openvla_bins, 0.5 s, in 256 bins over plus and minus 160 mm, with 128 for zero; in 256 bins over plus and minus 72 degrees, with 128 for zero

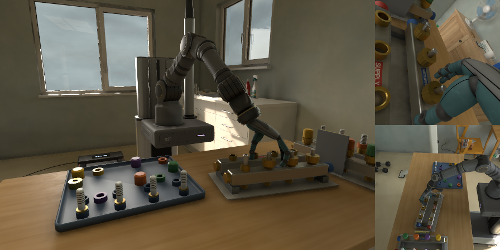R 219 93 610, 0 98 21, 86 11 -50, 69, tips 13 -1 105, 20 80 106, 5 80 106. Base. Camera 307, 0 -98 -21

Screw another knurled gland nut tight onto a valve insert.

131 128 126 129 74 117 180 128 133 128 128 126 128 128 122 128 128 128 128
